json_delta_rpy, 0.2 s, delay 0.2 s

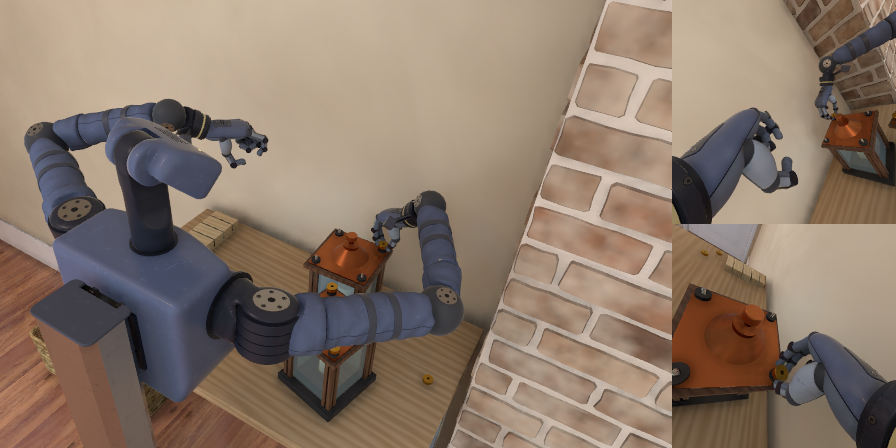R 623 -201 1072, 2 4 -100, 42 91 4, 16, tips 13 31 123, 24 64 125, 6 62 124, -10 40 64, -21 39 58. L 480 115 1281, 33 -34 -88, -62 63 -47, 18, tips 17 -24 106, 17 -70 108, 6 -44 74, -10 -40 66, -21 -39 60. Base. Camera -450 -606 1994, 71 36 -61, 51 -86 7

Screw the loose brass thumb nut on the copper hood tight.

{"right": {"position": {"x": -0.3, "y": -0.1, "z": 0.0}, "rotation": {"roll": 0.0, "pitch": -0.1, "yaw": -16.8}, "grip": 0.01, "thumb": {"thumb_x": -0.3, "thumb_y": -6.1, "thumb_z": 3.6}, "index": {"index_x": 1.3, "index_y": 4.0, "index_z": 2.8}, "middle": {"middle_x": 0.5, "middle_y": 3.8, "middle_z": 2.2}, "ring": {"ring_x": 0.1, "ring_y": -0.1, "ring_z": -1.5}, "little": {"little_x": -0.3, "little_y": 0.5, "little_z": -1.2}}}
